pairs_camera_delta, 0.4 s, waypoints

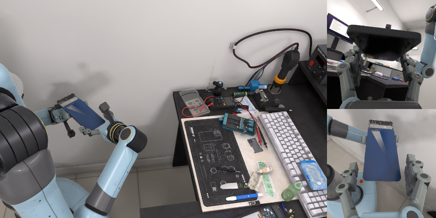R -252 43 938, -70 -21 68, 66 -55 51, 85. L -324 8 990, 70 -9 -71, -63 40 -67, 71. Camera 1656, 5 -63 -77

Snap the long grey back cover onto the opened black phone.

R: position x=+0 y=+0 z=+0 grip=-19 | L: position x=+0 y=+0 z=+0 rotation rx=+0.0 ry=+0.0 rz=+0.0 grip=-15
